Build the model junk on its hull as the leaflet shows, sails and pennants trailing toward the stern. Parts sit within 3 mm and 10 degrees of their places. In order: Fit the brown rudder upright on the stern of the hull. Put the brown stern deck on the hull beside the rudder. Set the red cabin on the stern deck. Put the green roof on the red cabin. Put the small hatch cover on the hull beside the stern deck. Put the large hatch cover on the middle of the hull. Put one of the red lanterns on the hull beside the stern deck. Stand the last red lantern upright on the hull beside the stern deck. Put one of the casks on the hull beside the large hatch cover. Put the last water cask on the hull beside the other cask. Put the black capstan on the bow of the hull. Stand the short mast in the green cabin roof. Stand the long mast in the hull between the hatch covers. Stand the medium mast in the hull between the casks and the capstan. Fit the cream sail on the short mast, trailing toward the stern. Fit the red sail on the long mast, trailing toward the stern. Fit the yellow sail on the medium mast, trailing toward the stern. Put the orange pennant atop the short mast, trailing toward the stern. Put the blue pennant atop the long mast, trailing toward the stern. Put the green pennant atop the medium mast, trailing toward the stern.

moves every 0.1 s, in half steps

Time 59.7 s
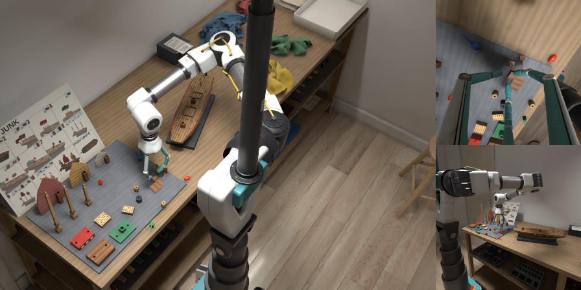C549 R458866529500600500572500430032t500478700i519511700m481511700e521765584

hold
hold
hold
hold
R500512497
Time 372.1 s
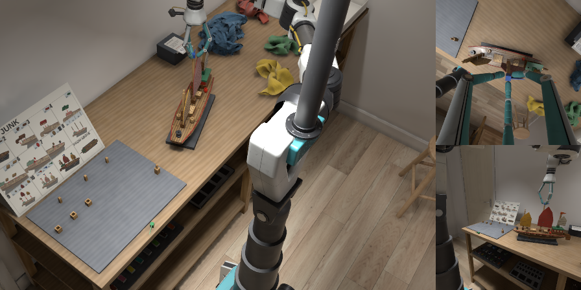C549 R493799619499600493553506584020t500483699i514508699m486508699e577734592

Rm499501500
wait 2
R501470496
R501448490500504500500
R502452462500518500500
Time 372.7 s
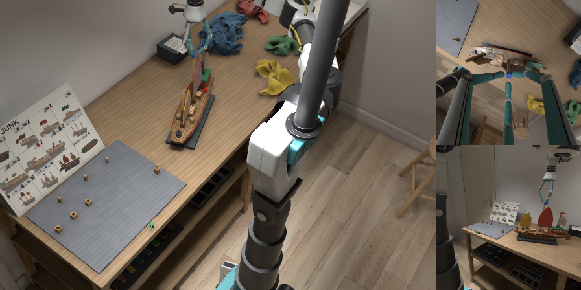C549 R493794619499600493555506584021t500483699i515508699m485508699e577733592

R502478428501534498500
R504512392500552497500
R504534371500564497500
R502548358500570497500
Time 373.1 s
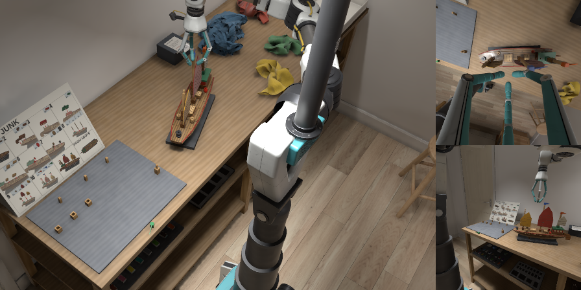C549 R493796602498600495577505564021t500483699i515508699m485508699e582734592

R502554352498572496500
R501554350498574496500
R501556350498574496500
R497556351498574496500
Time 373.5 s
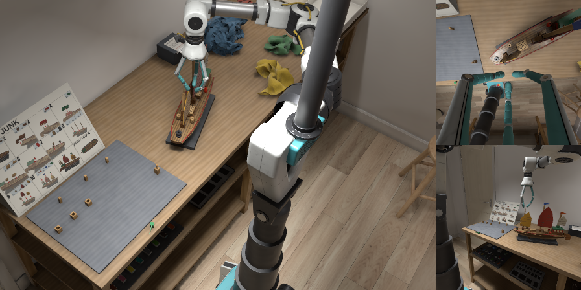C549 R493806577498600496596503526021t500483699i515508699m485508699e583739592

R493558353498574496500t500499500i501501500m499500500
R489560355498574496500e454536492
R483564355500574497500e440540487
R478564358500574497500e432544483
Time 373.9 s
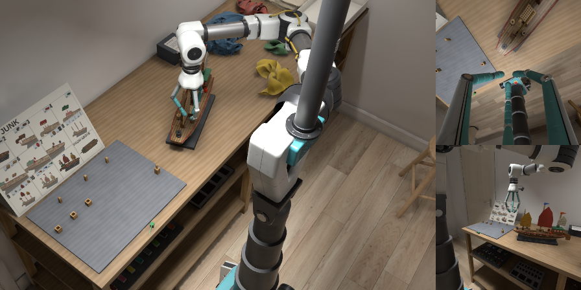C549 R491817553499600497599501483023t500482699i515509699m484508699e575745591

R474566363500574497500
R468566366500576497500
R464568371500576497500
R459570371501574498500
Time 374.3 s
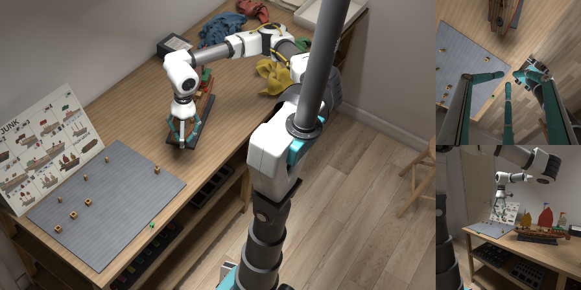C549 R486829531499600497582499443023t500482699i516509699m484508699e560754585

R455572373501574498500
R449574373500574500500
R445574375500574500500
R444576376500574500500
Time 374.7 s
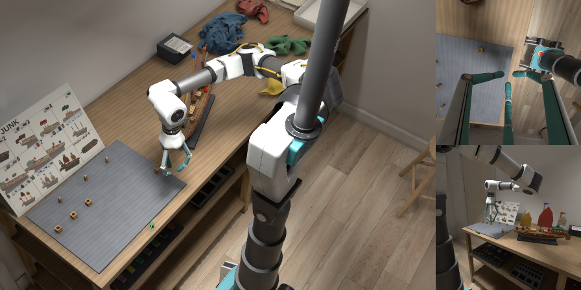C549 R477842510499600498551499414023t500482699i516509699m484508699e543767574

R441576376503574500500
R442576378503574500500
R444574379503572500500
R449570389500570500500
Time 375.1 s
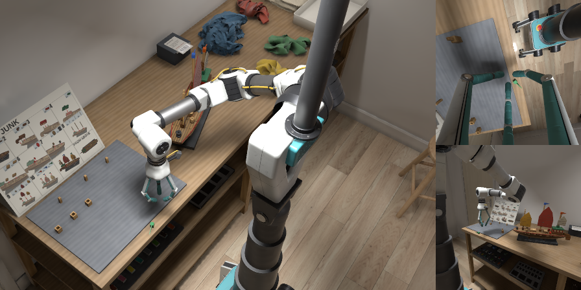C549 R468853492500600500515500401023t500482699i516509699m484508699e530779556

R455564402500564500500
R467562428502546501500
R479558455
R490540478500508503500
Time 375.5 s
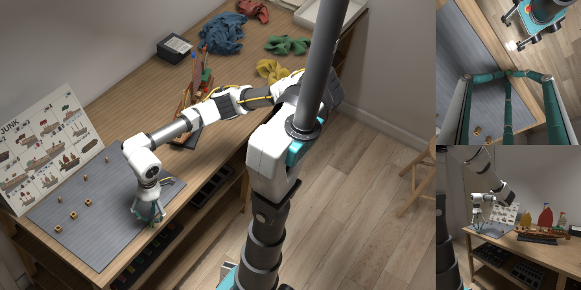C549 R461866479501600500485500401023t500482699i516509699m484508699e524787542

R498520490
hold
hold
hold
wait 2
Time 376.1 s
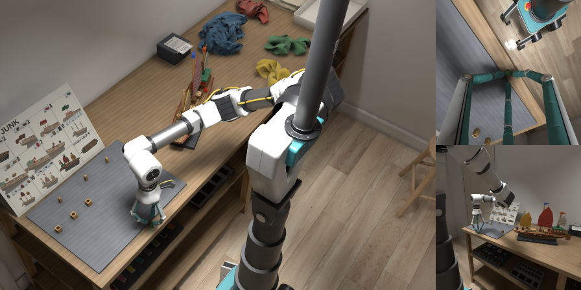C549 R461867478500600500485500401023t500482699i516509699m484508699e524788541

hold
hold
R500500497
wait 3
R500516500
R502532501498498499500
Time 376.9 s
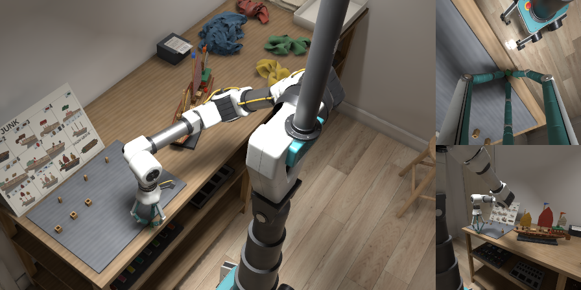C549 R461869478500600500485500401023t500482699i516509699m484508699e524788541

R502542501
R501538498
R500524497
R500512497
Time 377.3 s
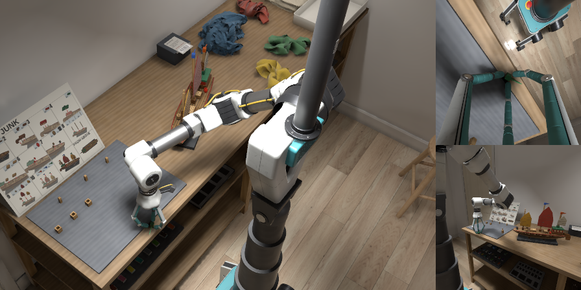C549 R461875478500600499486499401023t500482699i516509699m484508699e526790540

hold
R501500498t500502500i498498500m502499500
Rt500505500i496497500m504498500
hold
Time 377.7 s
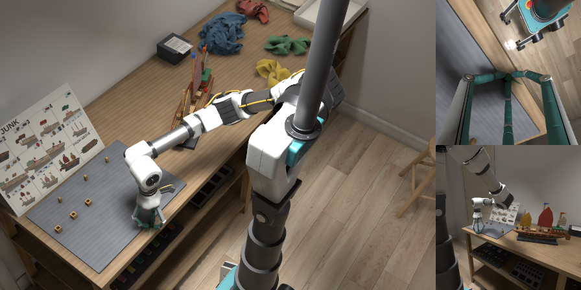C549 R461875478500600499486499401016t500486699i513507699m487507699e526791540

Rt500505500i496498500m504498500
Rt500505500i495498500m504498500
Rt500501500i499500500m501500500
Rt500503498i494497497m506497497
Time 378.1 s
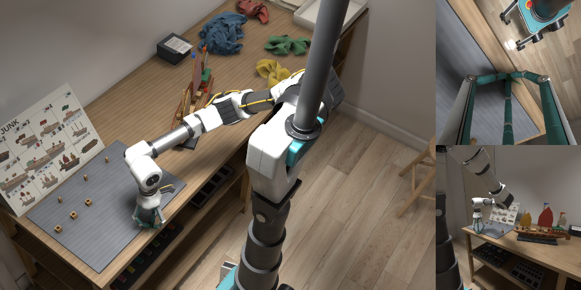C549 R461875478500600499486499401012t500489700i511506700m488506700e526791540

Rt500504498i492496496m508496497
hold
Rt500503499i493497498m507497498
hold
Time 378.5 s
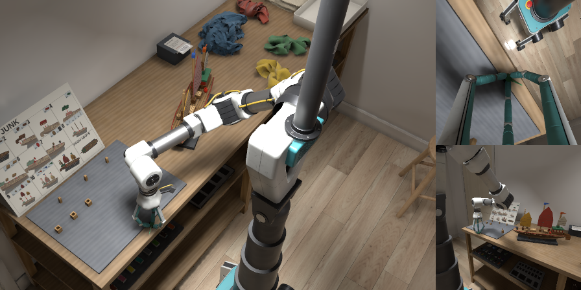C549 R461875478500600499486499401010t500490699i511506699m489506699e526791540

hold
R500472500m507498498
R502446504501496498500
R506428521500482500500
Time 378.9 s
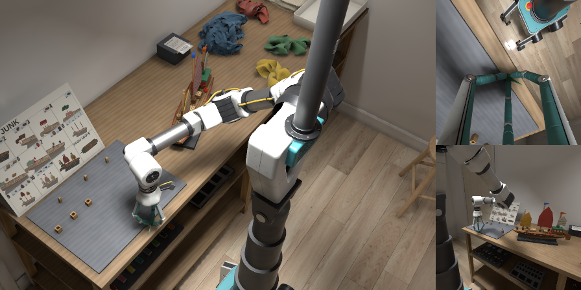C549 R461870479500600499488499401010t500490699i511506699m489506699e525789541

R510428538500462500500
R514432560500444500500
R516432573499434502500
R520432581499428502500
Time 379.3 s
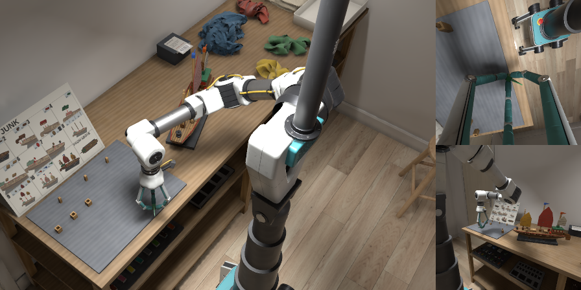C549 R463860488500600499514499401010t500490699i511506699m489506699e527782551

R521432582499426502500
R521432582500426500500
R518432582500426500500
R518432582500426500500i492498497
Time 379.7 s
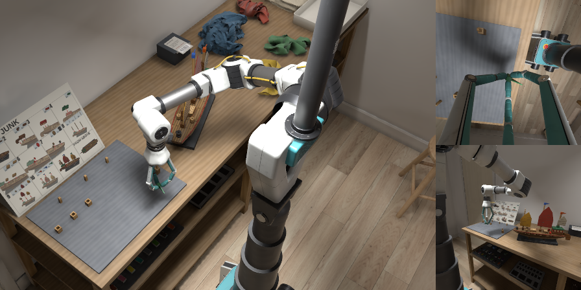C549 R467847504499600498559499419010t500490699i511506699m489506699e532772564

R518432582499426502500
R520432581499426502500
R518434582499426502500
R518436582500424503500
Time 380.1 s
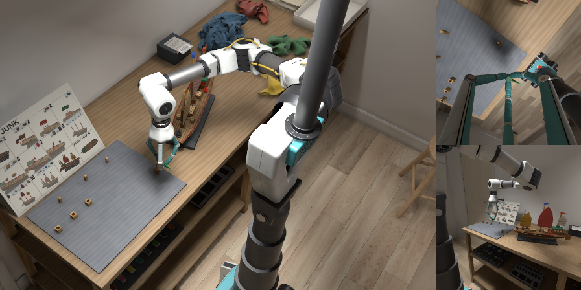C549 R470836518499600497588499452010t500490699i511506699m489506699e539762574

R518440582500424503500
R520440584499426502500
R521440585500426500500
R521440588502426501500m508498497
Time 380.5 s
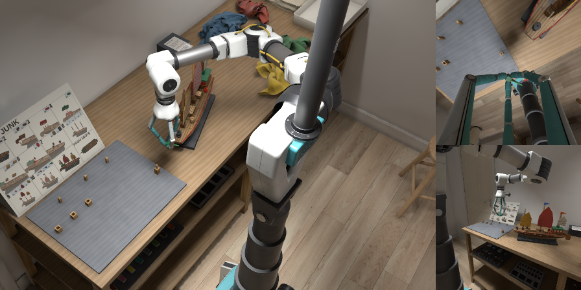C549 R473826533499600496600500493010t500490699i511506699m489506699e548753582

R522440591500426503500
R522442594500426503500
R522444594500426503500
R522444594500424503500t500502500
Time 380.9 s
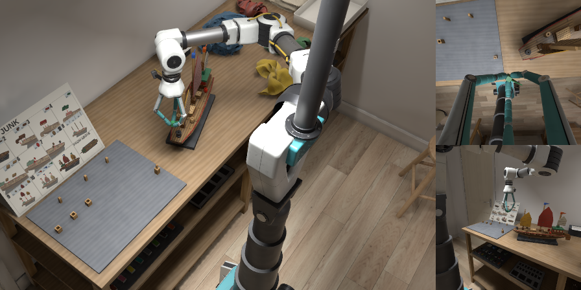C549 R477817549499600496593502536010t500490699i511506699m489506699e558746587

R520446592500424503500
R522448594499424504500
R522450594499426504500
R522448594502426504500
